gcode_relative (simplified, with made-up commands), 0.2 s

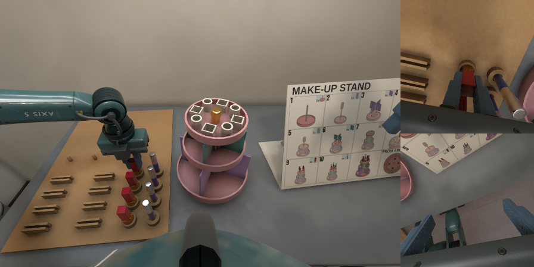R 302 -351 319, -1 -1 -100, -16 -99 1, 110. L 421 194 65, 0 1 -100, 9 -100 -1, 18. Base. Camera 111 0 498, 71 0 -70, 0 -100 0

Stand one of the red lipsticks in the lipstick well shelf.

T2 G91 G1 X0.0 Y0.1 Z21.9 A0.0 B0.0 C0.0 S0.3
